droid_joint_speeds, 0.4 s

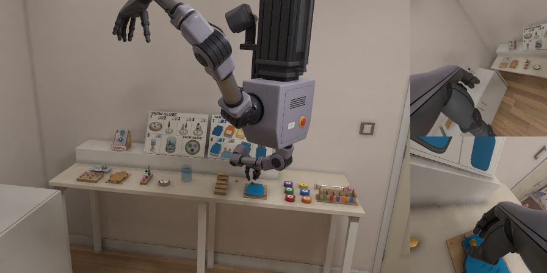R joints 6 6 74 -29 -93 111, 387 -425 915, 0 0 -100, -34 -94 0, 24, tips 15 27 124, 22 66 126, 5 66 125, -11 40 66, -27 37 59. L joints 25 136 69 -43 93 166, 293 484 1753, 0 0 -100, -100 0 0, 96, tips 15 12 123, 26 -105 124, 5 -106 125, -16 -106 122, -40 -102 103. Torso joints 754. Base. Camera -720 1244 1783, 64 -71 -29, -74 -67 2

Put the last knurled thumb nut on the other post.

[-0.24, 0.07, 0.26, 0.03, 0.99, -1.40, 0.75, 0.000, 0.000, 0.000, 0.000, 0.000, 0.000, 0.000, 0.000, 0.000, 0.000, 0.000, 0.000, 0.000, 0.000, 0.000, 0.00, 0.00, 0.00, 0.00, 0.00, 0.00, 0.00, 0.000, 0.000, 0.000, 0.000, 0.000, 0.000, 0.000, 0.000, 0.000, 0.000, 0.000, 0.000, 0.000, 0.000, 0.000, 0.000, 0.000, 0.000, 0.000]
